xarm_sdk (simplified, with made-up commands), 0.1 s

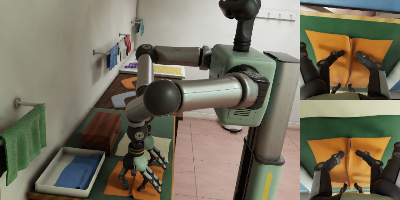R 404 26 23, 0 1 -100, -100 8 0, 28, tips 0 -24 145, 23 102 129, 0 22 147, -23 102 129. L 427 193 23, 0 0 -100, 100 -7 0, 27, tips 0 23 145, 23 -102 129, 0 -22 147, -23 -103 129. Base. Camera 403 1212 733, -1 -94 -33, -100 -2 8
right.set_servo_cartesian([403.7, 25.6, 22.9, -180.0, 0.6, -94.8])
right.set_gripper_position(190)
right.move_thumb(0.0, -23.8, 144.9)
right.move_index(23.0, 102.1, 129.1)
right.move_middle(0.0, 22.1, 146.6)
right.move_ring(-23.0, 102.5, 129.3)
left.set_servo_cartesian([427.4, 192.6, 22.6, -180.0, 0.2, 85.9])
left.set_gripper_position(184)
left.move_thumb(0.0, 23.2, 145.0)
left.move_index(23.0, -102.0, 129.1)
left.move_middle(0.0, -21.8, 146.8)
left.move_ring(-23.0, -102.9, 128.9)
base.move(0.0, 0.0, 0.0)

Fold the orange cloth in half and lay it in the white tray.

right.set_servo_cartesian([404.0, 25.7, 22.7, -179.8, 0.6, -94.7])
right.set_gripper_position(191)
right.move_thumb(0.0, -24.6, 145.4)
right.move_index(23.0, 102.2, 129.0)
right.move_middle(0.0, 22.5, 146.6)
right.move_ring(-23.0, 101.9, 129.2)
left.set_servo_cartesian([427.9, 192.7, 22.5, -180.0, 0.2, 85.8])
left.set_gripper_position(187)
left.move_thumb(0.0, 23.5, 145.0)
left.move_index(23.0, -102.3, 128.8)
left.move_middle(0.0, -21.1, 146.4)
left.move_ring(-23.0, -102.9, 129.1)
base.move(0.0, 0.2, 0.0)
